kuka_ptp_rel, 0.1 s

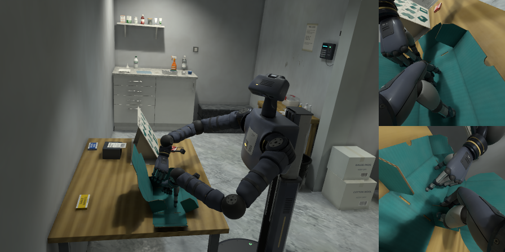R joints 61 36 -71 90 83 -54 -51, 562 -69 48, 27 1 -96, -2 100 0, 0, tips 15 41 123, 21 55 126, 3 51 125, -13 48 120, -28 49 109. L joints 55 34 -71 94 79 -56 -28, 501 37 14, 0 -2 -100, -19 98 -2, 67, tips 15 11 122, 16 -99 125, 6 -43 75, -10 -40 66, -21 -39 60. Torso joints 649. Base. Camera 653 1284 861, -16 -93 -34, -99 14 8

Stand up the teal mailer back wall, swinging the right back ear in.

R: PTP_REL {A1 -0.23, A2 -0.10, A3 -0.04, A4 0.06, A5 -0.04, A6 0.09, A7 0.27}
R: SET_thumb({thumb_x 0.1, thumb_y -1.7, thumb_z 0.6})
R: SET_index({index_x -0.1, index_y -1.6, index_z -1.2})
R: SET_ring({ring_x 0.9, ring_y 0.0, ring_z -0.1})
L: PTP_REL {A1 0.97, A2 1.09, A3 0.65, A4 2.29, A5 0.34, A6 -1.32, A7 1.50}
L: GRIP(60.4)
